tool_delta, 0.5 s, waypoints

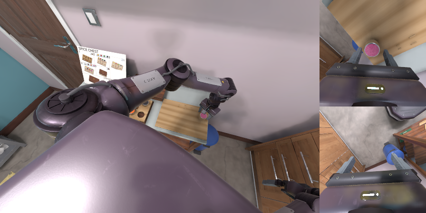R 546 622 -84, 0 100 0, -77 0 64, 110. L 307 663 340, 0 100 1, -60 -1 80, 65. Base. Head 40 58. Camera 725, 0 85 52, 100 0 0

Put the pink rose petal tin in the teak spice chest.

R500500500 L500499521 B500500500
